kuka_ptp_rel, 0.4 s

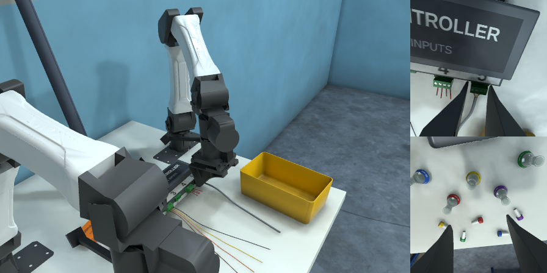R joints 2 23 77 78 91 -1, 398 -294 118, 3 -2 -100, -5 100 -3, 75. L joints 36 -3 128 50 93 36, 233 157 28, 9 0 -100, 0 100 0, 29. Camera 662 -496 606, -47 73 -50, 84 54 0

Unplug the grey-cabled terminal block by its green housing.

L: PTP_REL {A1 -0.03, A2 -0.01, A3 -0.05, A4 -0.42, A5 0.05, A6 -0.12}
L: GRIP(8.9)
